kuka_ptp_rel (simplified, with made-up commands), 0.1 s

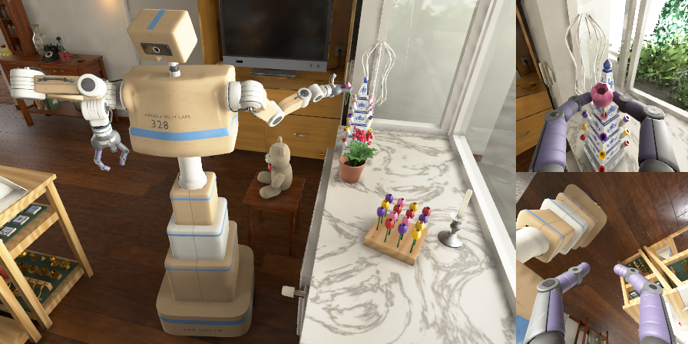R joints 120 30 -91 131 -84 37 -116, 244 -205 434, -15 -5 -99, 62 -78 -5, 36, tips 0 -27 146, 0 26 147. L joints -47 11 129 65 -9 -18 125, -509 751 439, -62 78 -11, 78 63 6, 26, tips 0 22 145, 0 -21 146. Torso joints 575. Base. Camera 1269 385 1110, -82 -5 -56, -5 100 -2

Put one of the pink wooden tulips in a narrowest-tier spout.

R: GRIP(35.8)
L: PTP_REL {A1 -0.33, A2 0.56, A3 -0.60, A4 -1.91, A5 0.62, A6 1.30, A7 0.06}
L: GRIP(10.9)
